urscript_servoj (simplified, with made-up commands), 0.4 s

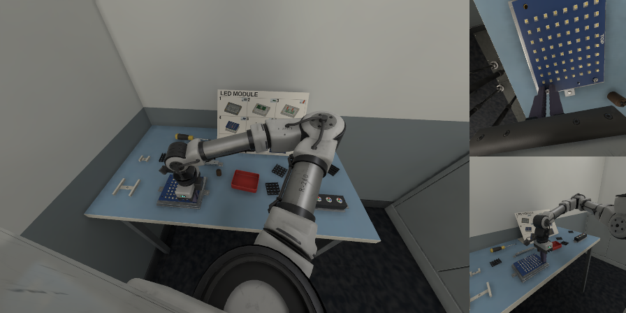R joints 19 103 -96 132 -84 77 10, 487 258 42, 0 0 -100, 98 21 0, 8. Torso joints 587. Base. Camera 247 24 579, 66 20 -72, 29 -96 0
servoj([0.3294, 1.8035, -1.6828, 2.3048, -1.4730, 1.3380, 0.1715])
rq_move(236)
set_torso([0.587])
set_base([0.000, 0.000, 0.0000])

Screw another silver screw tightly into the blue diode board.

servoj([0.4107, 1.7835, -1.6712, 2.3516, -1.5106, 1.2557, 0.5069])
rq_move(238)
